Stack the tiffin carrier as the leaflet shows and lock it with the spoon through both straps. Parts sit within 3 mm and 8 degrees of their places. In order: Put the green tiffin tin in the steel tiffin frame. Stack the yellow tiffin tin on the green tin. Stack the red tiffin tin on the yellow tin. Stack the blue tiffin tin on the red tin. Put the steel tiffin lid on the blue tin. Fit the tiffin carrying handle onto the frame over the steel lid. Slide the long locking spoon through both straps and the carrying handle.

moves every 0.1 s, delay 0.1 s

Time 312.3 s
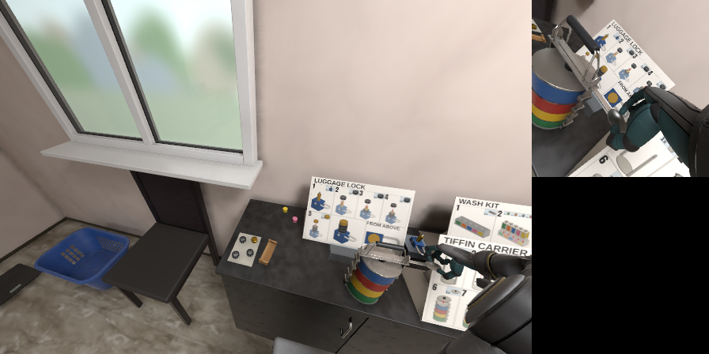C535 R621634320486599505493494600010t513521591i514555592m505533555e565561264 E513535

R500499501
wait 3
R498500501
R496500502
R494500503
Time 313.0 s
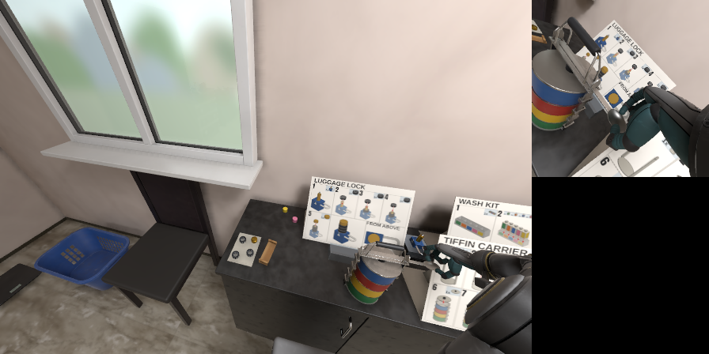C535 R620634320486599505493494600010t513521591i514555592m505533555e564560264 E513535

R494500503
R493500502
R494499502
R495499501
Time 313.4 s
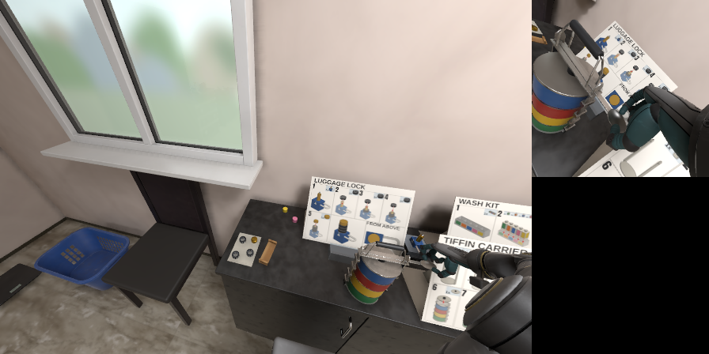C535 R618634321486599505493494600010t513521591i514555592m505533555e563560263 E513535

hold
hold
hold
R497500502
R493500503
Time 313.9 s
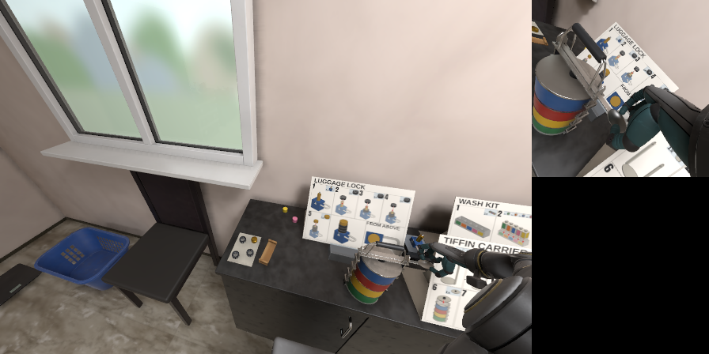C535 R617634321486599505493494600010t513521591i514555592m505533555e562560263 E513535

R489500503
R488500503
R491499502
R495499502
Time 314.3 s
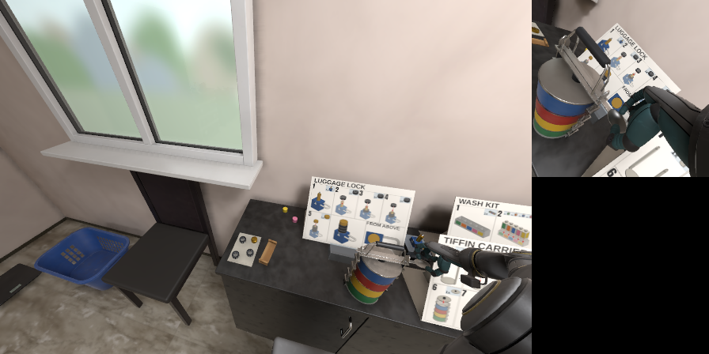C535 R613634322486599505493494600010t513521591i514555592m505533555e560559262 E513535

hold
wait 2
R501501500t501505498i501495498
Rt501500500i500499500
Rt500499500i500501500
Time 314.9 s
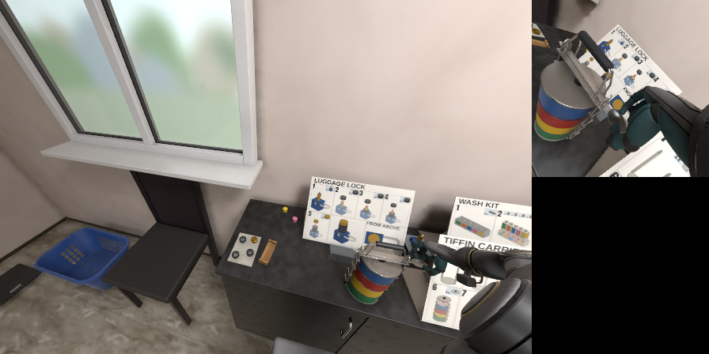C535 R613634322486599505493494600010t513521591i514555592m505533555e560558262 E513535

R500498501t500498500i500502500
R500490501t499497500i500503500
R500482501t499496500i499503500
R502475499501501499500t499492500i499509499m500501503
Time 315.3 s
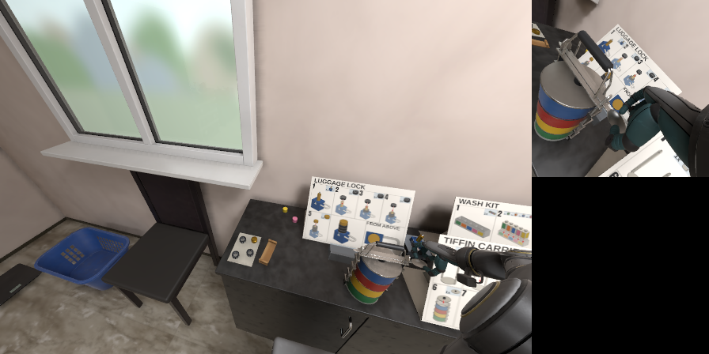C535 R613632322486599505493494600014t513519591i514557593m505533555e559558261 E513535

R504471498503502497500t499492500i499510499m500501504
R508468497506504494500t499495499m500501504
R511467497508505491500m500502504
R511472497508505491500t501500500m500502503
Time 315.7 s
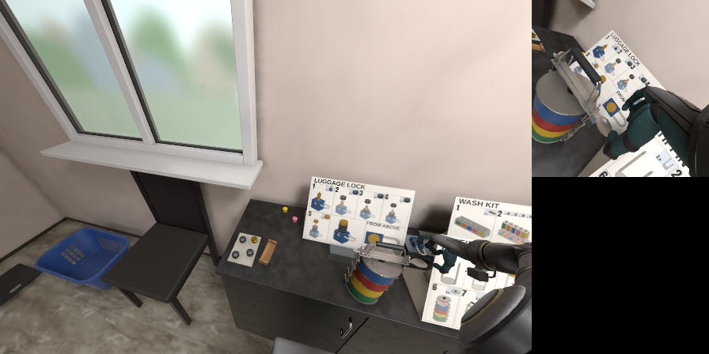C535 R614622322491599510496490599027t512511591i513567592m505534559e555556258 E513535

R509478497507505493500t501500500m500502503
hold
R502494500
hold
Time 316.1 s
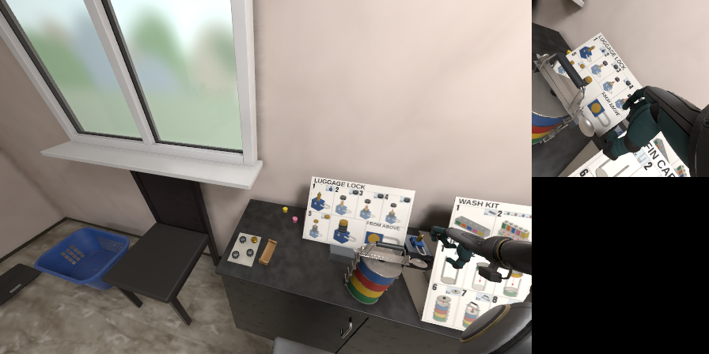C535 R617615321499598517500483598028t513511591i513568592m505536562e552556255 E513535

hold
hold
hold
R501500500
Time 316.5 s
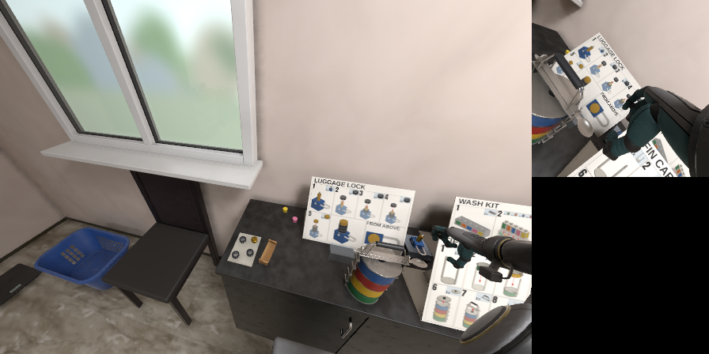C535 R617615321499598517500483598028t513511591i513568592m505536562e552556255 E513535

hold
hold
hold
hold
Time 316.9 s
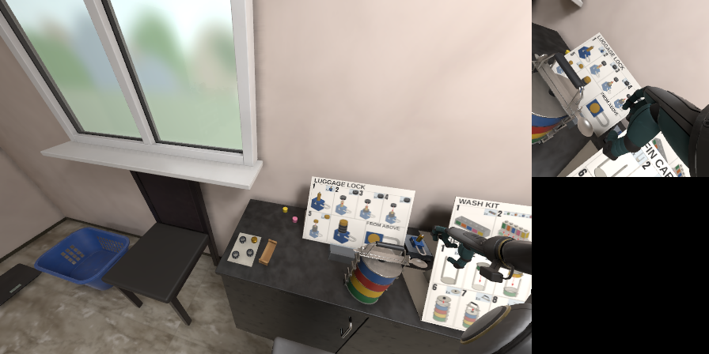C535 R618615321499598517500483598028t513511591i513568592m505536562e552556255 E513535

done
